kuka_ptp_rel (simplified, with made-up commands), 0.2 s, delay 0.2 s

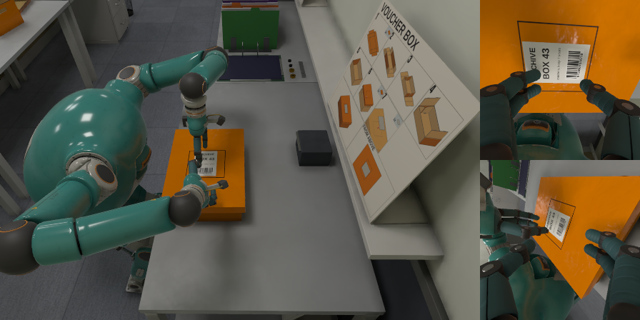R joints 68 126 -32 120 -6 60 -102, 400 -218 185, 5 82 -56, 34 -54 -77, 68, tips 0 -43 145, 12 42 147, -12 42 147. L joints 136 34 -61 103 -71 100 14, 373 -68 151, 0 -6 -100, 2 -100 6, 53, tips 0 36 145, 12 -34 146, -12 -34 146. Torso joints 304. Base. Camera 516 -806 871, -2 70 -72, 100 1 -1

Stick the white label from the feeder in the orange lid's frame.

R: PTP_REL {A1 -0.04, A2 -0.05, A3 0.09, A4 -0.01, A5 -0.06, A6 -0.02, A7 0.08}
R: GRIP(69.7)
L: PTP_REL {A1 -1.59, A2 7.09, A3 5.54, A4 6.31, A5 3.98, A6 -1.15, A7 1.00}
L: GRIP(48.9)
L: SET_middle({middle_x 0.0, middle_y 1.1, middle_z 0.3})
